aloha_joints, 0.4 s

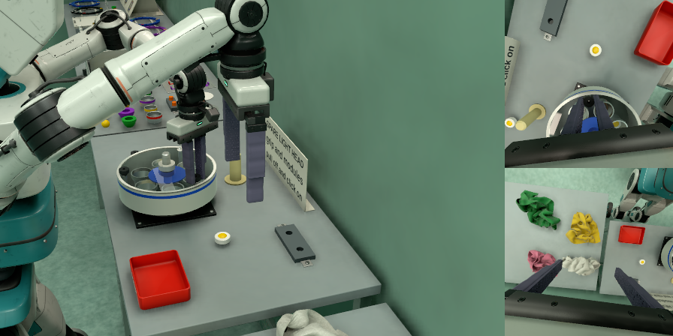R joints 145 44 -126 58 -61 115 -172, 462 -423 403, 0 0 -100, 0 100 0, 128. L joints 111 24 -111 93 -71 77 7, 473 93 122, 1 0 -100, -84 -55 0, 24. Torso joints 365. Camera 246 -1251 866, 24 85 -47, 96 -27 0
[1.939, 0.416, -1.935, 1.626, -1.243, 1.351, 0.122, 0.19, 2.532, 0.763, -2.194, 1.007, -1.071, 2.007, -2.999, 1.00, 0.365]

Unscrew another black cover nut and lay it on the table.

[2.000, 0.387, -2.018, 1.620, -1.179, 1.298, 0.987, 0.11, 2.532, 0.761, -2.193, 1.004, -1.071, 2.008, -3.001, 1.00, 0.365]
